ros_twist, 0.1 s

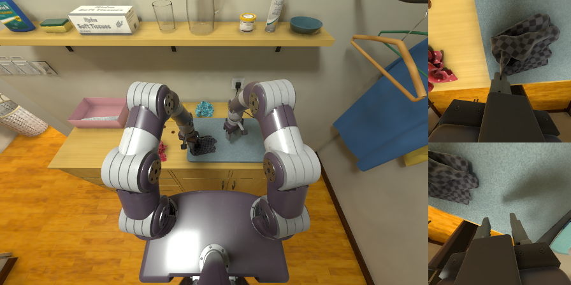R 480 -99 1020, 0 -1 -100, 62 -79 1, 44. L 437 130 981, 0 -1 -100, -28 -96 0, 2. Base. Head 0 57. Camera 13 0 1676, 54 0 -84, 0 -100 0

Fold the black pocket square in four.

right_twist: {linear: {x: 0.015, y: 0.054, z: -0.033}, angular: {x: 0.00, y: 0.00, z: 0.00}}
right_gripper: {position: 0.044}
left_twist: {linear: {x: -0.002, y: 0.021, z: 0.013}, angular: {x: -0.03, y: 0.00, z: -0.45}}
left_gripper: {position: 0.005}
cmd_vel: {linear: {x: 0.000, y: 0.000}, angular: {z: 0.00}}
head: {pan: 0.00, tilt: 0.00}
